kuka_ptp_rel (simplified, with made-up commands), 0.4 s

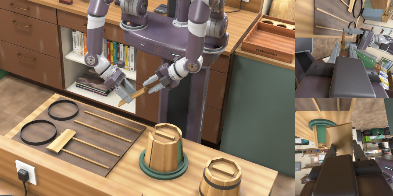R joints 0 34 38 97 73 51 9, 376 -23 981, -10 75 -66, -98 -20 -7, 53. L joints 5 28 21 131 99 49 -95, 356 49 1042, 20 -73 -65, 8 -65 76, 28. Torso joints 815. Base. Camera 1797 761 2149, -72 -36 -59, -47 88 3

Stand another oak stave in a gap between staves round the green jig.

R: PTP_REL {A1 0.01, A2 -0.64, A3 2.15, A4 -1.70, A5 -0.15, A6 0.06, A7 0.22}
R: GRIP(43.5)
L: PTP_REL {A1 -2.28, A2 2.98, A3 -0.25, A4 -0.81, A5 3.78, A6 0.40, A7 -2.40}
SET_torso({t1 3.1})
